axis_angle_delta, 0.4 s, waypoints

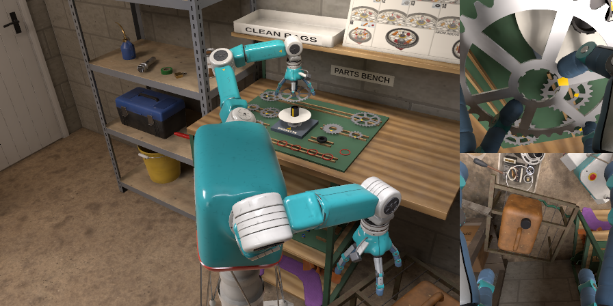R 294 -384 1002, 0 0 -100, 0 100 0, 126, tips 0 -73 123, 72 0 123, 0 72 123, -72 0 123. L 325 581 999, 5 3 -100, -31 -95 -4, 43, tips 0 30 112, 78 0 121, 0 -26 111, -78 0 120. Base. Camera -39 -1076 1824, 3 84 -55, 99 -9 -7

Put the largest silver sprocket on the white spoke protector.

right position: 0.0 0.0 0.0; rotation: 0.43 -0.83 0.35 0.1; index: 0.0 0.0 0.0; ring: 0.0 0.0 0.0
left position: -1.3 -6.6 -1.2; rotation: -0.69 0.48 0.54 11.9; gripper: 2.8; thumb: 0.0 -0.7 -0.3; index: -0.2 0.0 0.1; middle: 0.0 1.1 -0.5; ring: 0.2 0.0 0.1
base: 0.0 0.0 0.0
